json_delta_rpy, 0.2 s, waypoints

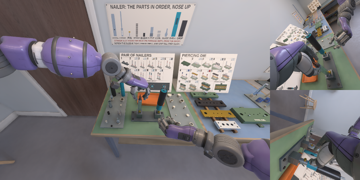R 434 -89 885, 87 37 -34, -39 92 0, 17, tips 15 24 124, 15 69 126, 6 44 74, -10 40 66. L 492 42 959, 2 -5 -100, -40 92 -5, 26, tips 15 -26 124, 24 -68 125, 7 -67 126, -10 -40 66. Base. Head 10 42. Camera 176 14 1295, 73 13 -67, 17 -99 0

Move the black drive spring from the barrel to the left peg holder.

{"right": {"position": {"x": -0.1, "y": 0.1, "z": 0.0}, "grip": 0.10, "thumb": {"thumb_x": 0.0, "thumb_y": 7.0, "thumb_z": -1.0}, "index": {"index_x": 0.0, "index_y": -8.0, "index_z": -2.0}, "middle": {"middle_x": 0.0, "middle_y": 0.0, "middle_z": -2.0}, "ring": {"ring_x": 0.0, "ring_y": 0.0, "ring_z": -2.0}}, "left": {"position": {"x": 0.0, "y": 0.0, "z": 0.2}, "grip": 0.18, "thumb": {"thumb_x": 0.0, "thumb_y": -4.6, "thumb_z": 0.0}, "index": {"index_x": 0.0, "index_y": 3.7, "index_z": 0.0}, "middle": {"middle_x": 0.0, "middle_y": 5.5, "middle_z": 0.0}, "ring": {"ring_x": 0.0, "ring_y": -0.2, "ring_z": 0.4}}, "base": {"forward": -0.1, "left": 0.0, "turn_left": 0.0}}
